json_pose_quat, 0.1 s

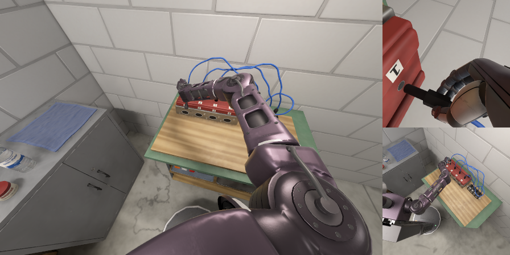R 722 -295 186, 47 -75 -47, 85 53 1, 16, tips 13 25 104, 20 52 105, 5 54 105, -9 36 47, -18 35 43. Base. Head -25 52. Camera 120 -34 645, 55 -26 -79, -43 -90 0
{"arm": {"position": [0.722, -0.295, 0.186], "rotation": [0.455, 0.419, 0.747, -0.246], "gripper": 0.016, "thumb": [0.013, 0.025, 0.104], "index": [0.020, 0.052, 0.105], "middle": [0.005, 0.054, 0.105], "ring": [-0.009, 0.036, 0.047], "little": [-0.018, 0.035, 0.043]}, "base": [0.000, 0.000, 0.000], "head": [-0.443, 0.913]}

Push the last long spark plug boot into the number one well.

{"arm": {"position": [0.721, -0.295, 0.177], "rotation": [0.455, 0.418, 0.747, -0.246], "gripper": 0.001, "thumb": [0.013, 0.038, 0.100], "index": [0.019, 0.044, 0.103], "middle": [0.005, 0.047, 0.102], "little": [-0.018, 0.034, 0.043]}}
